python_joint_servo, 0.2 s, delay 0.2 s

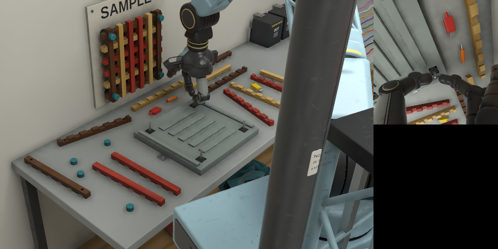R joints 27 48 22 98 -30 34 17, 770 -139 888, 9 -2 -100, 99 -9 10, 12, tips 0 -19 157, 30 124 157, 0 16 160, -30 123 159. Torso joints 558. Camera -377 513 1676, 73 -40 -56, -47 -88 2
arm.servo_j([0.463, 0.846, 0.377, 1.706, -0.521, 0.589, 0.302])
arm.gripper.move(0.012)
arm.move_thumb(0.000, -0.019, 0.157)
arm.move_index(0.030, 0.124, 0.157)
arm.move_middle(0.000, 0.016, 0.160)
arm.move_ring(-0.030, 0.123, 0.159)
torso.move(0.558)

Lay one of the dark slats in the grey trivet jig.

arm.servo_j([0.496, 0.782, 0.395, 1.757, -0.500, 0.602, 0.279])
arm.gripper.move(0.013)
arm.move_index(0.030, 0.125, 0.157)
arm.move_middle(0.000, 0.017, 0.160)
arm.move_ring(-0.030, 0.125, 0.157)
